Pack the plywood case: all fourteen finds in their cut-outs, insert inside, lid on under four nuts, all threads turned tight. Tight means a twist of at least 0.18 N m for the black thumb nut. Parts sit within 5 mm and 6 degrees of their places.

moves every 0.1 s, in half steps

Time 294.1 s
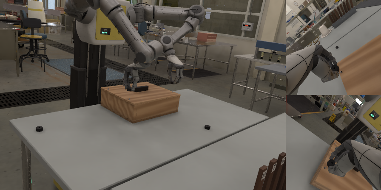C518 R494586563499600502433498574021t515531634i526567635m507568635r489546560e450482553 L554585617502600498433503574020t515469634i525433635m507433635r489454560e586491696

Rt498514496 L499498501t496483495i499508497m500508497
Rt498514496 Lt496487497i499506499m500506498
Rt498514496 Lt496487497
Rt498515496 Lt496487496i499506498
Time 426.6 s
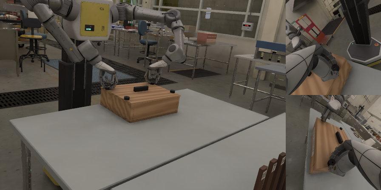C518 R462598599503600501599497511018t516534634i526569635m506569635r489543569e372492575 L526598650497600500599503511022t515468634i526430635m507431635r489457571e552501720

Rt504537483i497480493m500481492r500500497 Lt503473490i498512496m500514494
Rt504537483r500500497 Lt502474490i498512496r500500497
R500496503500502500500t504536483r500500497 Lt502473490i498513496m499513495r500500497
R499498504500510500500t504537483m498481491r500501497 L497498503500508500500t502474490r500500497
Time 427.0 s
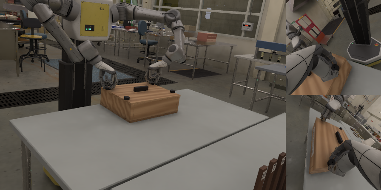C518 R463598599503600501599497510018t516534634i526568635m508568635r489543565e372492575 L526598650497600500599503511019t516467634i526431635m507432635r489457567e552501720

R499498504500518500500t504537483r500501497 L497498503500518500500t503472489i498514495m499514494r500500497
R497498503500526500500t504537483r500501497 L499498501500528500500t503473490m500513495r500499497
R499498501499532499500t504537482r500501497 L497498500500532500500t503470488i497515495m500515494r500499497
R499498501497534500500t504537483 L499498501501534499500t503467486i497517494m500516493r500499497
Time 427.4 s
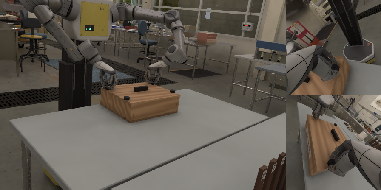C518 R462598599503600501599497490018t516534634i526568635m505568635r489545561e372493575 L526598650497600500600503491018t516467634i526431635m506433635r489456563e551502716

R499498501499534501500t504537483r500501499e517502499 L497498503501534499500t504463483i497519493m499518491r500499497
R500498503500530500500t504536483i497480492r500502499 L497498503500530500500t504463483
R500498503500524500500t503536483 L499498501500526500500t504463483r500499499
R499498501500514500500t503537483 L496498502500516500500t504464483m501517492r500498499
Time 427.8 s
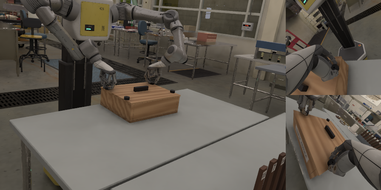C518 R462598599503600500596497471017t516534634i527567635m505567635r489547560e374494575 L526598650497600501596503472017t516466633i526432635m504433634r489454561e548502710

Rt503537483 L496498502t504464483
Rt503537483m500483492 Lt503464483
Rt503537483 Lt503464483
Rt503537483 Lt503464483
Rt503537483 Lt503464483
Rt501520493i497490497m500491496 Lt501481493i498510497m501509496
Rt500500499i500499500m500499500 Lt500501500i500501500m500501500
Rt500499500i500501500m500501500 Li500499500m500499500
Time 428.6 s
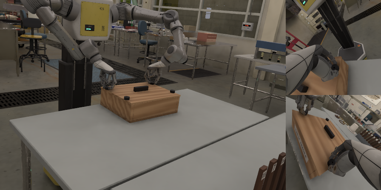C518 R463598599503600500595497470019t516533634i527568635m506568635r489547560e374494575 L526598650497600501596503472019t516467633i525431635m504433635r489453560e548502710

hold
Rt500501500i500501500 Lt500499500i500499500m500499500
Rt500500499m500501500 Lt500500499i500499500m500498500
Rt499496500i500505500m500504500r500500501 Lt499504500i500496500m500494500r500500501
Rt499493500i499508499m500508499r500498505 Lt499507500i500493500m501490500r500502505
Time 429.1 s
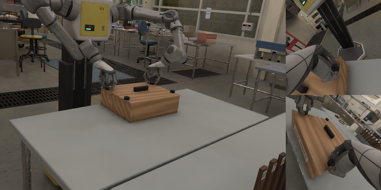C518 R462598599503600500595497470027t515529634i527572635m506572635r489547561e374494575 L526598650497600501596503471027t515471633i526427635m504428634r489453561e548502709

Rm501507500r500499505 Lt499507500i500495500m502492500r500503507
Rt500497500i499502500m501503500r500499506 Lt499503500m502497500r500503507
Rr500499505 Lm502500501r500501506
Rm500499500r500499505 Lt500499501m501501501
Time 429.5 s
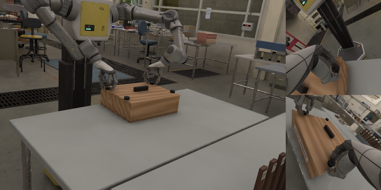C518 R462598599503600500595497470036t514525634i526577635m507577635r489545567e374494575 L526598650497600501596503471036t514476634i526424635m506423635r489456568e548502709

Rm500499500r500498504 Lr500500503
Ri499500500
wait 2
R500498503
R500496503500484500500
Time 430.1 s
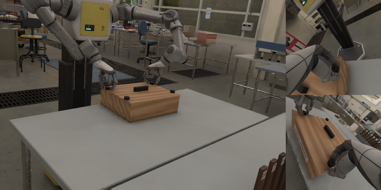C518 R462598599503600500595497470035t514525634i525576635m507576635r489543571e374494575 L526598650497600501596503471035t514475634i526424635m506424635r489456571e548502709

R500496503500456500500e499486501
R500498500500430500500
R500498500500410500500
R499498499500402500500
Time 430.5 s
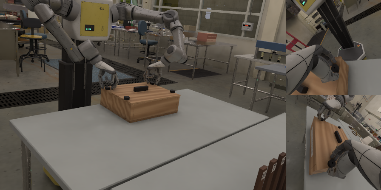C518 R463598599503600501599497515035t514525634i525576635m507576635r489543571e373492575 L526598650497600501596503471035t514475634i526424635m506424635r489456571e548502709

R499498499500398500500
R500498500501398501500
R501496501501398501500
R501496501501398501500
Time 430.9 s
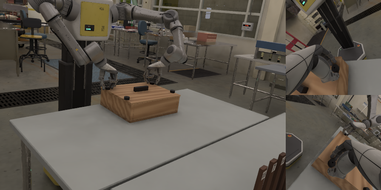C518 R463598599502600502563497577035t514525634i525576635m507576635r489543571e382493575 L526598650497600501596503471035t514475634i526424635m506424635r489456571e548502709

R501498501501396501500
R503498503501396501500
R503498503499398501500
R503496503499398501500
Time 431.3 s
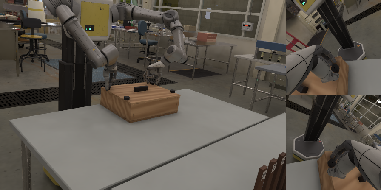C518 R463598599500600503494497600035t514525634i525576635m507576635r489543571e401496579 L526598650497600501596503471035t514475634i526424635m506424635r489456571e548502709

R502496504499398501500
R502498504499396501500
R502498504497398503500
R500498503497404503500t500502500i500497500m500497500
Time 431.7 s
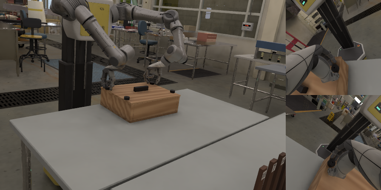C518 R463598599498600502429497570035t514525634i525576635m507576635r489543571e419496586 L526598650497600501596503471035t514475634i526424635m506424635r489456571e548502709

R500498503499414501500t500503500i500496500m500495500e557500533
R499498504499440501500i500496500
R497498503499470501500t500503500i500496500m500495500
Ri500496500m500495500
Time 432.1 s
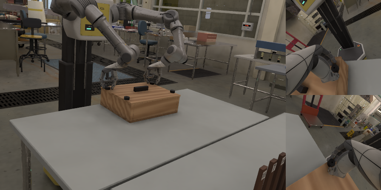C518 R463598599497600500406497533027t515528634i525572635m507571635r489543571e426494590 L526598650497600501596503471035t514475634i526424635m506424635r489456571e548502709

Rt500503501i500495500m500498500
R500498500500516500500t500503501i501500500m500501500
R500498500500546500500t501504501i500501500
R499500499500574500500t501505500
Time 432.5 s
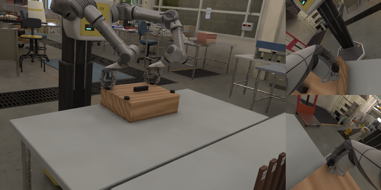C518 R463598599497600501411497545024t515531635i526572636m507571635r489543571e424495589 L526598650497600501596503471035t514475634i526424635m506424635r489456571e548502709

R496500499499594499500t501506500
R494500500500606497500t500504499i500496499m500498499
R494500500501610499500t500505498m500497499r500501497
R493500499501610499500i499496499r500500497
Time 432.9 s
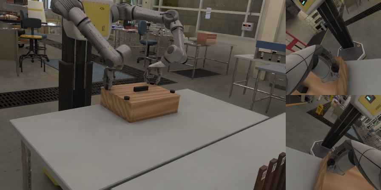C518 R463598599498600502463498593022t515532635i527571635m507570635r489543571e409499581 L526598650497600501596503471035t514475634i526424635m506424635r489456571e548502709

R494500500501610499500r500500497e401500469
R494498503501610499500r500500497
R493498502501610499500i499498500
R492498503501612499500
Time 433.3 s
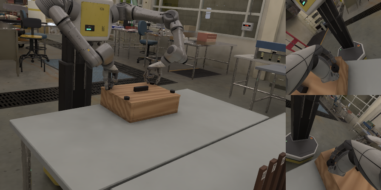C518 R464598599500600502540498592021t515532634i526570635m507569635r489544566e388497576 L526598650497600501596503471035t514475634i526424635m506424635r489456571e548502709

R493498505500612497500
R493498507500610497500r500501499
R497496506500610497500
R500498503500610497500
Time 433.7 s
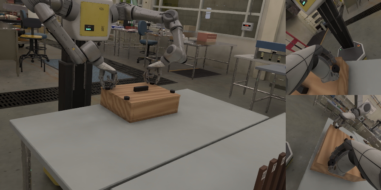C518 R462598599502600502593498536022t515532634i526569636m507570635r489545565e374492575 L526598650497600501596503471035t514475634i526424635m506424635r489456571e548502709

R502498504500610497500e510490501
R499498507499610499500
R497498506499608501500
R499498507499608501500
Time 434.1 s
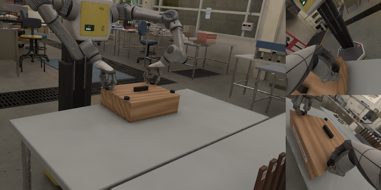C518 R463598598503600501591498459021t515531634i526569636m507569635r489545565e378492575 L526598650497600501596503471035t514475634i526424635m506424635r489456571e548502709

R500498508497610500500
R503498508496610502500i499499500e595546511
R503498506497610503500t501508499e604538519
R502498504497602503500t501506499
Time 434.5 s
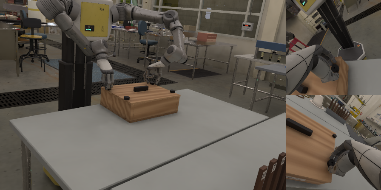C518 R462598599502600499535498406021t515531634i526570636m507569635r489545565e394500577 L526598650497600501596503471035t514475634i526424635m506424635r489456571e548503709

R503498506497588500500i500499499e575536522
R504498504497564500500
R506498503499532501500
R504498501
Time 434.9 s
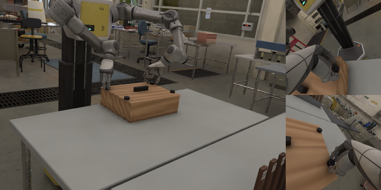C518 R462598599501600498489498401022t515531635i526570635m507569635r489545565e403505580 L526598650497600501596503471035t514475634i526424635m506424635r489456571e548502709

hold
R501498501
Rt500503499
Rt500499500i500499500m500499500
Ri500501500m500501500
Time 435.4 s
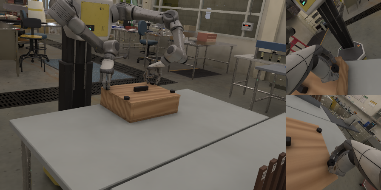C518 R463598599500600498489498401023t515530635i527570635m507569635r489545565e404506580 L526598650497600501596503471035t514475634i526424635m506424635r489456571e548502709

Rt500499500
Rt500499500i500502500m500502500
R501500501499498499500t500499500i500502500m500502500
R499500501500482500500t499495500i500505500m500506500
R499500501500454500500t499495500m500508500r500499503e475482491
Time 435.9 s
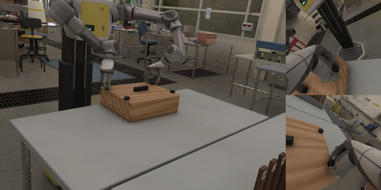C518 R463598599500600497498497400030t515528635i527574635m507574635r489545565e403505580 L526598650497600501596503471035t514475634i526424635m506424635r489456571e548502709

R497500500500426500500t499494499i499503500m500505500r500499504
R494500500500406500500m500501500r500499505e430466482 Le497504494
R493500502501394499500
R494498500501390499500e409460485
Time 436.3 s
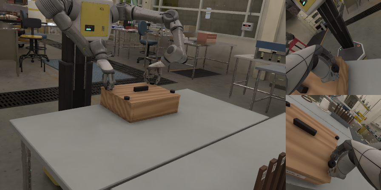C518 R463598599502600498562497421036t514524634i526576635m507577635r489543571e391499576 L526598650497600501596503471035t514475634i526424635m506424635r489456571e548502709

R494498500501390499500t500501500
R497498500501390499500r500500501e413482494
R497498500503390500500
R496498499503390500500t500501501
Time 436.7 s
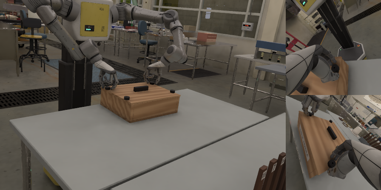C518 R463598599502600500599498489036t514524634i526576635m507577635r489543571e375493575 L526598650497600501596503471035t514475634i526424635m506424635r489456571e548502709

R499498499501390499500
R499498499501390499500
R500498500503392500500e538518500
R500496500503392503500
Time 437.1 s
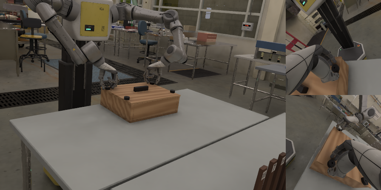C518 R463598599502600501578497563035t514525635i526576635m507577635r489543572e377492575 L526598650497600501596503471035t514475634i526424635m506424635r489456571e548502709

R499498499501390501500
R501498501501390501500
R501498501501392501500
R503496503500390503500
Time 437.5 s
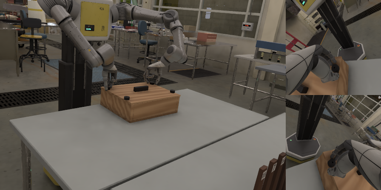C518 R463598598501600503511497599035t514525635i526576635m507577635r489543572e393496577 L526598650497600501596503471035t514475634i526424635m506424635r489456571e548502709

R502496504500390503500e616512532
R502498504499390501500
R502498504499390501500
R502500504497392503500t500500499e602492549
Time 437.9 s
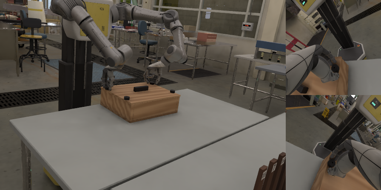C518 R463598599499600502437498577034t514525634i526576635m507577635r489543572e414497583 L526598650497600501596503471035t514475634i526424635m506424635r489456571e548502709

R502500504499398504500t501504500i500497500m500497501 L499498501
R500498503500410503500t501505500i500495500m500496500
R499498501499436501500t501504500i500495500m500495500
R497500503499468501500t501504500i500495500m500495500
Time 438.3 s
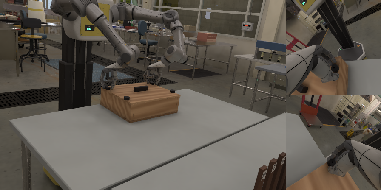C518 R463598599498600501406498535026t515530634i526572636m507573635r489543572e427493591 L526598650497600501596503471035t514475634i526424635m506424635r489456571e548502709

Rt501504500i500499500m500495500e506516503
R497498500m500495500
R497500500500500500500t500501500m500495500e497520497
Rt500503499i500496499m500499499r500500499
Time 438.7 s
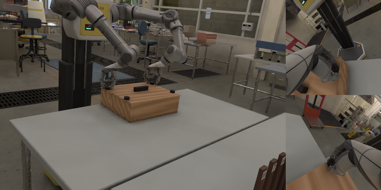C518 R463598599497600500405497531022t515532634i526572636m506569636r489543572e426494590 L526598650497600501596503471035t514475634i526424635m506424635r489456571e548502709

R497498500500512500500t500504499i500495499m500499499r500500497
R499498499500534500500
R499500499500550500500t500504499i499497499m500498499r500500497
R497500500500556500500r500501497
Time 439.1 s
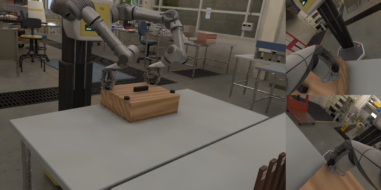C518 R463598599497600501416497554021t516532634i526570635m507570635r489544568e423497588 L526598650497600501596503471035t514475634i526424635m506424635r489456571e548502709

R497498500500546500500
hold
hold
hold
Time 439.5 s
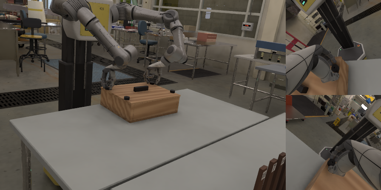C518 R463598599497600501425497566022t515532634i526570635m507570635r489544566e419498586 L526598650497600501596503471035t514475634i526424635m506424635r489456571e548502709

Rt500503499i500499500r500500499
Rt500501500m500499500
Rt500499500i500501500m500501500r500500501
Rr500500501
Rt500499500i500502500m500501500
Rt500501500i499500500m500497500r500499505 Lt500498500m500502500
Ri499500500m500494500 Lt501494500i500504500m500505500
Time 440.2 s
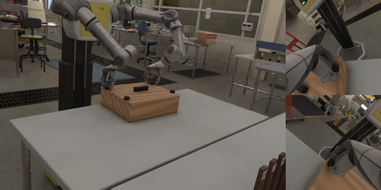C518 R463598599497600502425497566025t515530634i526571635m507571636r489544568e419498586 L526598650497600501596503471034t514474634i526424635m506424635r489456571e548502709

Lm500505500
Rt501515496i499494498m500493496r501500500 Lt501495500i500504500m500505500
R497500500t503530489i498486496m499487493r500500497 Lt501496500i500504500m500505500
Rt504535486i498484495m499484492 Lt500501500m500505500
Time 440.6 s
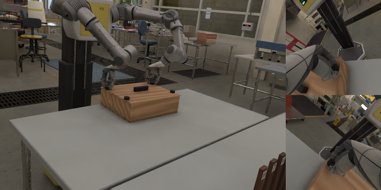C518 R463598599497600502425497566020t516532634i525570635m507569635r489543570e419498586 L526598650497600501596503471024t515469635i526428635m506430636r489456571e548502709

Rt504534486r500500497 Li500504500m500500499
Rt504537483i498482494m499482491r500500497 Li500504500
Rt504538483m499481491r500500497 Li500504500
Rt504537483r500500497 Lt501485496i499505498m500508497r500500499
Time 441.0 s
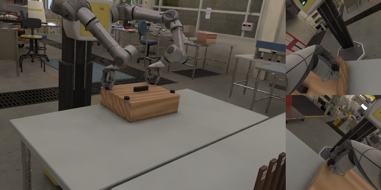C518 R463598599497600502425497566019t516534634i526569635m506568635r489543566e419498586 L526598650497600501596503471024t515470634i526431636m506429635r489456571e548502709

Rt504537483r500501497 Lt503475492i498510496m500513495r500500497
Rt504537483r500501497 Lt503473491i498512496m500515495
Rt504537483r500501497 Lt503473490i498513496r500500497
R496498502499508499500t504537483r500501498 Lt502473490m499515494r500500497
